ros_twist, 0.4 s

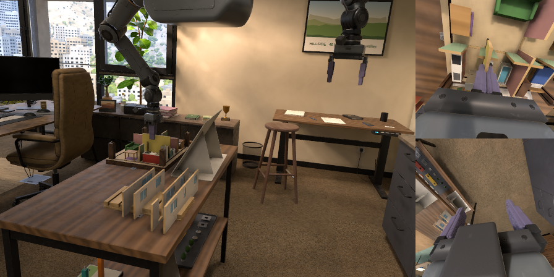R 367 -388 480, 0 0 -100, 0 -100 0, 94. L 292 461 129, 0 0 -100, 95 32 0, 5. Base. Camera -880 -625 544, 81 53 -25, 55 -83 5

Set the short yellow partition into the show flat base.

right_twist: {linear: {x: 0.000, y: 0.000, z: 0.000}, angular: {x: 0.00, y: 0.00, z: 0.00}}
right_gripper: {position: 0.094}
left_twist: {linear: {x: -0.003, y: 0.001, z: -0.019}, angular: {x: 0.00, y: 0.00, z: 0.00}}
left_gripper: {position: 0.000}
cmd_vel: {linear: {x: 0.000, y: 0.000}, angular: {z: 0.000}}
